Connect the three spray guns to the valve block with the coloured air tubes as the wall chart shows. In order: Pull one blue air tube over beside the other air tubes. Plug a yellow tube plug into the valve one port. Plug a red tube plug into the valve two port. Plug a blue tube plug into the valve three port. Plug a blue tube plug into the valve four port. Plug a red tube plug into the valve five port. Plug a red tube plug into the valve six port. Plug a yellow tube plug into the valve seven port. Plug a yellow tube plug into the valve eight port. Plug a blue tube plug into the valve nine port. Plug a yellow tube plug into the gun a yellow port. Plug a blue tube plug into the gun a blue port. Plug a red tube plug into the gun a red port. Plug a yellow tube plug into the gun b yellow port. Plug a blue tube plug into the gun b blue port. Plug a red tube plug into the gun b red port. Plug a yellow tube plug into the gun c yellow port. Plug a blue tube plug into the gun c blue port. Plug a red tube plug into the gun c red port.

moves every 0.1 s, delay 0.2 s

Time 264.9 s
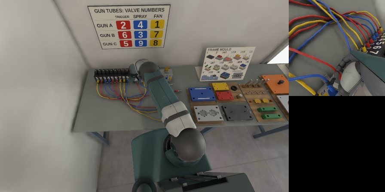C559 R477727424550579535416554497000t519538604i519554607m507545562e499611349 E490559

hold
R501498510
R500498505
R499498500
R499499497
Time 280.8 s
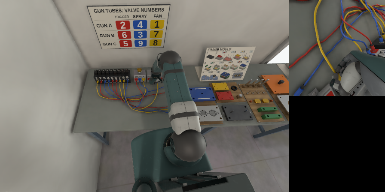C559 R522727421556575536421561495000t518536606i519554608m506544567e521600353 E490559

R501498516
R500498518
R500497520t501517491m500501498
R501500514
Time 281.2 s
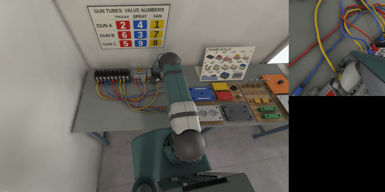C559 R523727425556575536421562495000t519537605i519554608m507544564e522602354 E490559

hold
hold
R501498513
hold
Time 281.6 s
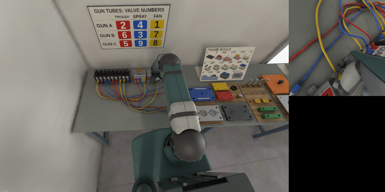C559 R523727426556575536421562494000t519537605i519554607m507545563e522603354 E490559

R500498510
R499498506
R499499502
R498499498
R498499498
